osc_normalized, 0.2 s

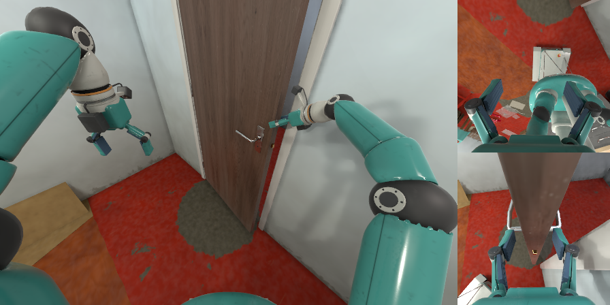R 717 -208 1131, 67 47 -58, 59 -80 3, 62. L 439 253 1199, 0 0 -100, 0 -100 0, 96. Camera 146 -1 1452, 76 0 -65, 0 -100 0

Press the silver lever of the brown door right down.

[-0.150, 0.008, 0.002, -0.169, -0.087, 0.003, -0.29, 0.000, 0.000, 0.000, 0.000, 0.000, 0.000, -1.00]
